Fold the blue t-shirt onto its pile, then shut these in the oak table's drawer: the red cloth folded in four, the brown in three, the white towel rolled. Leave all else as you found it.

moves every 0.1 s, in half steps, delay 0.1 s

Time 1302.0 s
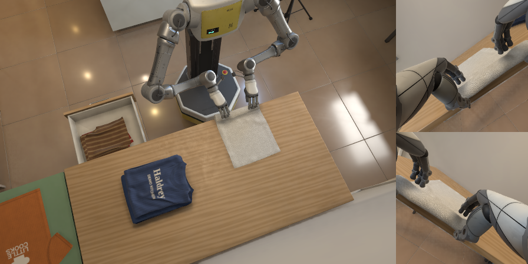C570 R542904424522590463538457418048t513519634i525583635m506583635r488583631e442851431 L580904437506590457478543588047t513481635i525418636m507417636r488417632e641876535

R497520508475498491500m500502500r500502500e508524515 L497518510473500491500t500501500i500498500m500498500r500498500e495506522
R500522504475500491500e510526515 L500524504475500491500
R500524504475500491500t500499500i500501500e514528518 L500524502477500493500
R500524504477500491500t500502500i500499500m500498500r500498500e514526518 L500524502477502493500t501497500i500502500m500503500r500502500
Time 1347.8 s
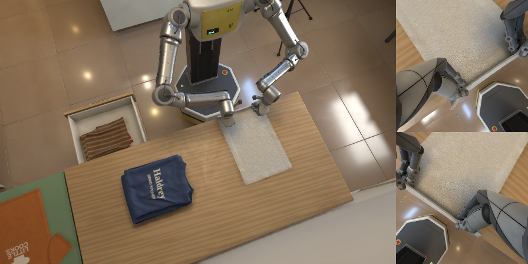C570 R547907420486574566533566432000t517539636i523555636m507556635r489552631e459827414 L588907435470574560484434573000t517458635i524445636m506445636r488448631e646859500

R501502492523500509500t503528489 L503500494525500507500t503475490
R500500496513500506500t503528489 L502500496514500504500t503475490
Rt503528489 L500498500504500500500t503475490
Rt503528489 Lt503475490
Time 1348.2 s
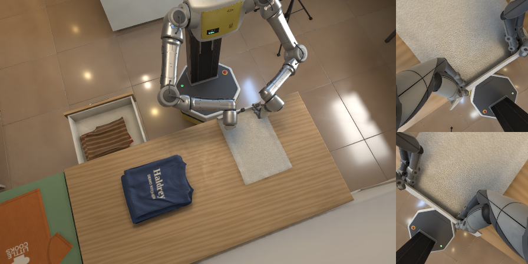C570 R547907419483561577529578445000t517539636i523555636m507556635r489552631e465827413 L588907433466561572488422561000t517458635i524445636m506445636r488448631e643857493

Rt503528489 L500498502t503475490
Rt503528489 Lt503475490
Rt503528489 Lt503475490
Rt503528489 Lt503475490
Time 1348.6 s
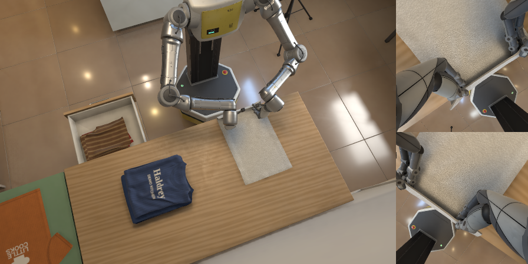C570 R547907419482561577529578445000t517539636i523555636m507556635r489552631e465827413 L588907433466561572488421561000t517458635i524445636m506445636r488448631e642857493

R498498500t503528489 L502500500t503475490
R500500498t503528489 L502500496t503475490
R501500494t503528489 L503500492t503475490
R501500492t503528489 L505502493t503475490
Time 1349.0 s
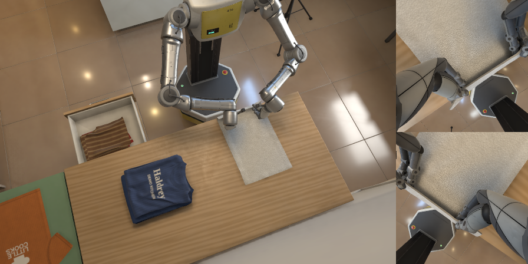C570 R547907419482561577529578445000t517539636i523555636m507556635r489552631e465827413 L589907433466561572488421561000t517458635i524445636m506445636r488448631e642857493

R501500494494500499500t503525490i499487495m500494497r500501500 L505500495494500499500t503477491i498513495m500507496r500499500
R500498498485500494500t502515495i500495498m500499499r500505500 L502496498483500494500t501488495i499505498m500501498r500495501
R498494502477500491500t500504498i501505500m500505500r500508500 L500494502475500491500t500499498i500496499m500495499r500492500
R498494504473500491500t500499499i500506499m499506500r500510500 L500496504473500491500t500503499i500491500m500493499r500492500
